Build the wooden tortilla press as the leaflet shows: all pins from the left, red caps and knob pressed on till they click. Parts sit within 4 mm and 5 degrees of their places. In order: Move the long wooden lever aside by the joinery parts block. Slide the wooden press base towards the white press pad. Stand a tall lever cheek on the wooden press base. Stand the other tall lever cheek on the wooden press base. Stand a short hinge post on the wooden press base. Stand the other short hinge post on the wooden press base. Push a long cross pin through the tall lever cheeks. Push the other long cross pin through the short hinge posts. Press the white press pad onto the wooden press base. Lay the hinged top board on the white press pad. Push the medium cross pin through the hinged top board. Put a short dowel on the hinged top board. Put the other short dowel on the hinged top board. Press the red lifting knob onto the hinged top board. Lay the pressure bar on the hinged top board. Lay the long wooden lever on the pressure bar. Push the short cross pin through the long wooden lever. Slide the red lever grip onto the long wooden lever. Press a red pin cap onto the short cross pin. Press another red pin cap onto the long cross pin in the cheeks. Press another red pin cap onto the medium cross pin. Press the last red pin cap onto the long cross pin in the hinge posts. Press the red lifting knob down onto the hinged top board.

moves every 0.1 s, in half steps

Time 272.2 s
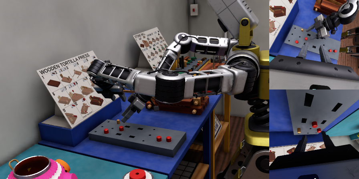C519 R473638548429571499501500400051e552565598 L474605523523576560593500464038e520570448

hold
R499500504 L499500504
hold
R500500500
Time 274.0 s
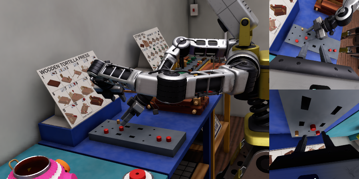C519 R471643547429571498503499400051e550570598 L474604522523576560594500465038e521569447

R483542498e495540487
R487536499e498534492
R492526500e500528498
Re498516500
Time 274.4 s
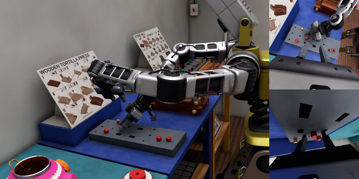C519 R469650546429571498503500400051e550578597 L474604522523576560594500465038e521570447

R498502500
hold
hold
R500500500500500500460
R500500500500500500460
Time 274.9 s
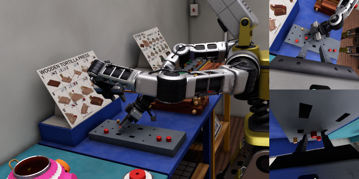C519 R469650546429571498503500400030e550578597 L474605522523576560594500465038e521569447

R500500500500500500469
hold
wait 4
R500482500 L500500500500500500462
R500460502498500500500
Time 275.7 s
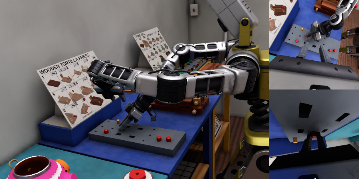C519 R469648546429571498503499400020e550578597 L474605522523576560594500465037e521569447

R508442515491506498500
R516434531480512494500 L501502504
R527432555467520491500 L508506527500502502500
R538434573458526487500 L519512553503502505500
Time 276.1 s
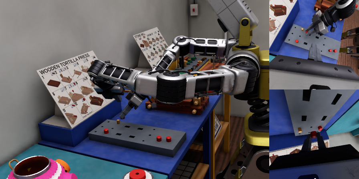C519 R472635553431572494494486401020e553569609 L475605524523576561594500465000e520570448

R543440585451530485500 L527520582506502509500
R543446586451532483500e558480606 L532526599507504511500e486504528
R546454590450534481500e566486597 L536528609507504511500e480502538
R549464593450536479500 L536526611507504511500e480506546
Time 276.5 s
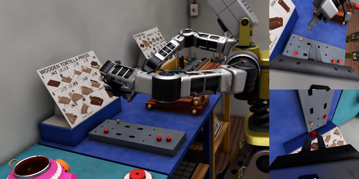C519 R482623571437576482469455417020e565564631 L481610544519575563592508463000e517571454

R550476597451536477500 L536528611507504511500e479508552
R550486597453534476500 L534528611507504513500e481504558
R550494599453534474500 L536528609507504513500e482504564
R551498601455534474500 L536528609507504511500e484506572
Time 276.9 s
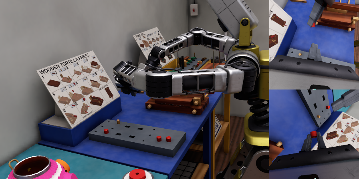C519 R492619592444578471441438448020e582567649 L489616568515573566590518460000e513572466

R551500601457534473500 L536528609507504511500e487504577
R552504601458534471500 L536528609507502513500
R550502599460532470500 L534526609505502513500
R550502599460532468500 L534528609505504513500
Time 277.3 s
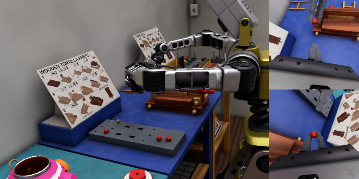C519 R504619614451577459420442485020e599573658 L497622591510572569587527459000e511574484

R550504599461534466500e553512516 L534528611507504513500e508510597
R550506599463534466500e544506512 L534530609507502511500e517510599
R550510599463532466500e533510509 L533532607505502511500e526516601
R552516599465532463500e522512505 L532536601505502511500e533524595
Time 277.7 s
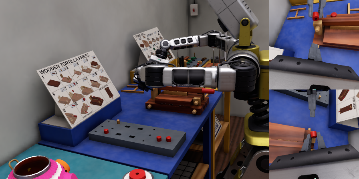C519 R515620635459575448409465521020e609576661 L505629615507569572583536457000e514577506

R550520597465532463500e507508503 L524538576504502509500
R546526590469530462500 L514536544
R531534561477520473500 L504524518
R515536529488512484500
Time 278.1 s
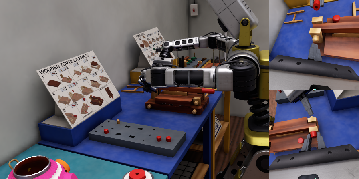C519 R524626654466571439411496545020e609578661 L509636627505568573581540457000e519582517

R507524511496506493500
hold
R500502500
hold
hold
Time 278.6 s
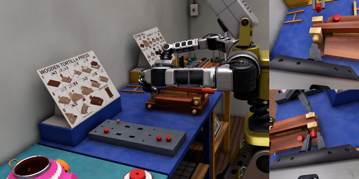C519 R525629655467571438412499547020e609580661 L509636626505568573581540457000e519582517

hold
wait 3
R500512498498498499500 L500500502
R499526496 L501498504502500501500
R499532496 L503500505
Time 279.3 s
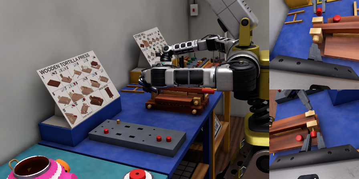C519 R525633655468571437411501546020e607581660 L509635627504567574581541458000e519582517

R499528494 L503500505
R496516493 L503500505
R496506493 L503500505
R496500491
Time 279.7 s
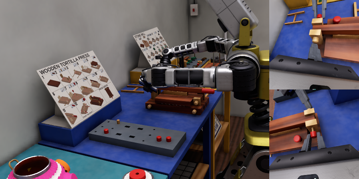C519 R524635653468571437411500546020e607582660 L510635628504567574581541458000e519582518

R495500489 L500500502
R493500487498500500500
R493500487 L500500502
hold
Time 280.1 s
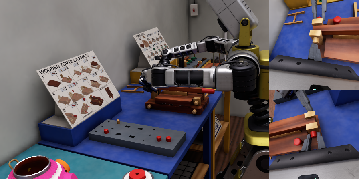C519 R523635651468570437411501546020e606582660 L510636628504567574581541458000e520583518

hold
hold
R497500497 L500500502
R496500493 L503500503
R495500489 L506500507
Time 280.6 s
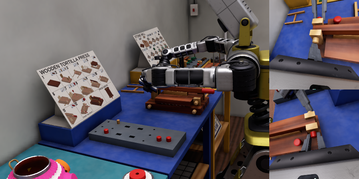C519 R523635650467571437411501546020e606582660 L510636628504568573581541458000e520582518

R492500485 L509498512
R492500481 L512498516
R489500478 L514498517
R489498478 L517498519
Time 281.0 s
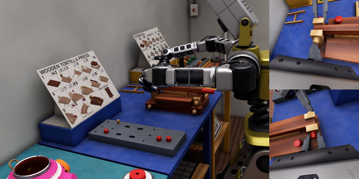C519 R522636650467571438412501547020e607582660 L509636629503568573581541458000e520582519

L519498518
R489498480
R492498481 L516498515
R495498487 L514498509
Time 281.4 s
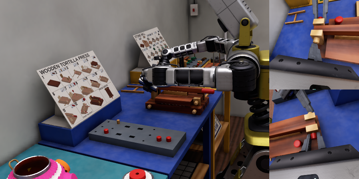C519 R522636649467571438412501547020e607582660 L509636629503568573581541458000e521582520

R499498494 L511498504
R500500498 L506500499
R500500502 L501500494
R501500504 L499500494
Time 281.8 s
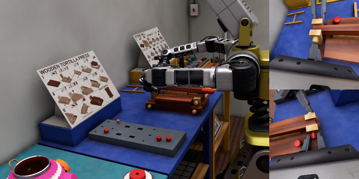C519 R522635650468570437411501546020e606583660 L510635628504568574581541458000e520583519

hold
hold
hold
hold
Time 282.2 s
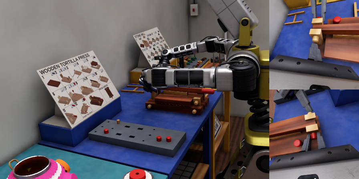C519 R522635650468570436411501546020e606583660 L510635628504567574581541458000e520583518

R502500501500500500510
R502500501500500500505
hold
hold
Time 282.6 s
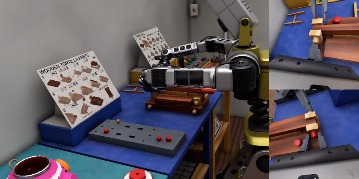C519 R523635650468570437411501546025e607583660 L510635628504567574581541458000e520583518

hold
hold
hold
hold
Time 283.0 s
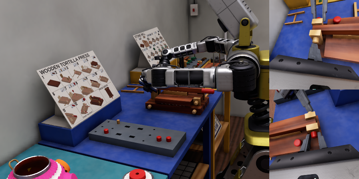C519 R523635650468570436411501546025e606583660 L510635628504567574581541458000e520583518

hold
hold
hold
hold
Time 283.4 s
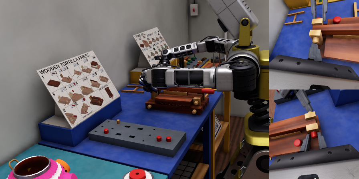C519 R523635650468570436411501546025e606583660 L510635628504567574581541458000e520583518

hold
hold
hold
hold
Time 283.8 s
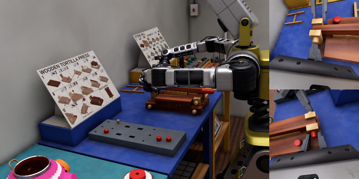C519 R522635650468570436411501546025e606583660 L510635628504567574581541458000e520583518

hold
R508480519502502500526e507484503 L495486489
R516458535502500501500 L491468478498498499500
R518438533506496507500 L489446470497492495500
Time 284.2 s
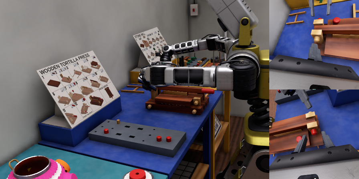C519 R525630654467571437411499546051e608580660 L509631625504568573582540459000e518580516

R512434509511488514500 L490432465495486489500e486442468
R504450458521478526500 L482424449493474479500e488422458
R495474409527468537500 L478422431492462473500e491416443
R492490387530464540500 L475422422491456471500e495420433
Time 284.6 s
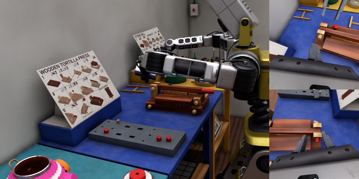C519 R525621643462573443407473527051e616577662 L505614613498571570594525477000e516565506

R493498383530464540500 L475424420491454471500e503424434
R493500383531464538500 L473422420493454471500e509428434
R493500384531466536500 L474426424494456473500e514436437
R493500383533466535500 L479440439495464479500
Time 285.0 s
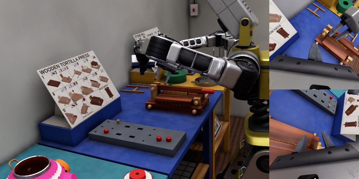C519 R523621618456575450416446494051e618577662 L499598596491576565600505509000e517549492

R493502383533464535500e470486497 L486460458496474484500
R491502385534464533500 L493482479498486492500
R491500385534464531500 L496494493
R493500384536464531500
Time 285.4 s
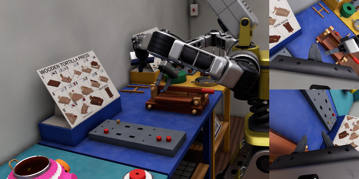C519 R522621592450575457438434457051e608574660 L498594592489577563598500518000e519545487

R493500384536466531500
R493504384538466530500
R491508385538464530500
R491512385539464528500e387482432
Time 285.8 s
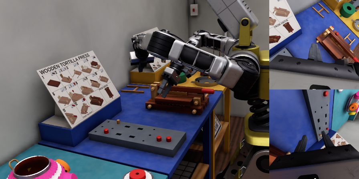C519 R520622567444574464468440426051e587571652 L498594592489577563598500518000e519545487

R492516387541464527500
R492520387541466527500
R494524386541466525500
R494526388540466523500
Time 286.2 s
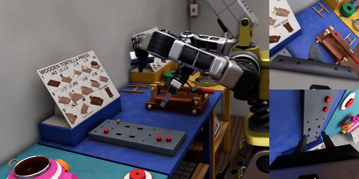C519 R518627543438573472499464407051e564568631 L498594592489577563598500517000e519545487

R492528389542466523500
R490532389544466522500
R490536396540468519500
R488538425528478514500
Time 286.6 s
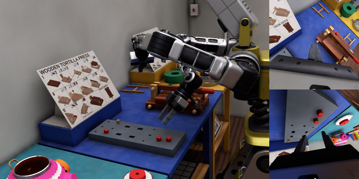C519 R516634520433571478525495403051e551567601 L498594592489577563598500517000e519545487

R488538458516488507500
R492524483507494503500
hold
hold
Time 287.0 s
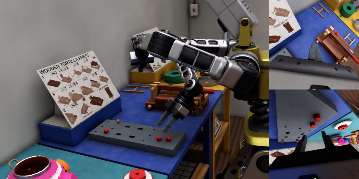C519 R515638517432570479529500404051e550569593 L498594592489577563598500517000e519545487

hold
hold
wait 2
R496516499
R489534496
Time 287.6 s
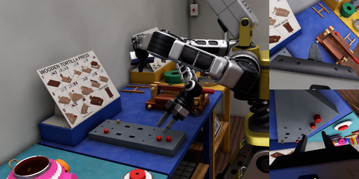C519 R514641517432570479529500404051e550570593 L498594592489577563598500517000e519545487

R486544495
R485544495500502500500
R486534495
R491524496e498526499
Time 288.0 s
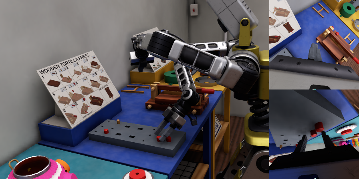C519 R511649515432571480528500404051e549576590 L498594592489577563598500517000e519545487

R496512499
R498504500
hold
hold
R500500500500500500460
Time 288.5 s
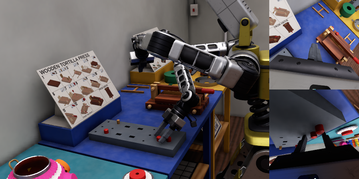C519 R511650515432570480528500404051e549579591 L498594592489577563598500517000e519545487

R500500500500500500460
R500500500500500500460
R500500500500500500481
hold
hold
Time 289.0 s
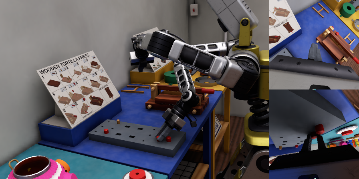C519 R511650515432570480528500404019e549579591 L498594592489577563598500517000e519545487

R500480500
R501458504500500498500 L500504502500502500500
R504444524493504496500 L502526510500510502500
R505442548485512495500 L504556518499518504500
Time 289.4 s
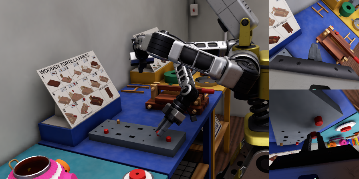C519 R511642517433571479527498404019e549574594 L498596593490577564599501514000e518547488

R508448578475520491500 L505586530499528506500e480556529
R512456602468524487500 L507606537500536510500
R514460612466526485500 L507616539503538512500
R514464614466528485500 L507616539505538511500
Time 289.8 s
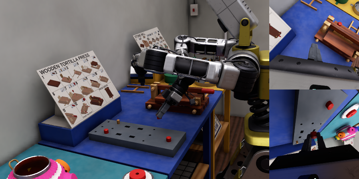C519 R514632537435571475510475404019e557570619 L499618600501576565599507490000e513563495

R514466614468528485500 L507616537505538511500e496602544
R514468614468528485500 L509616537505538513500e507600546
R515472616465528484500 L509614539507536513500e517604547
R515476616465528484500 L509610537509532510500e528602551
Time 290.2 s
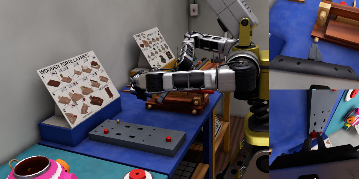C519 R517625562437572470486452413019e576570644 L501643609513574566592516463000e514586505

R515482618467528483500 L509588531506522507500e530574548
R515488618467528481500 L507560521503510505500
R515494618467528481500 L502530510
R514496620469528481500 L500510502
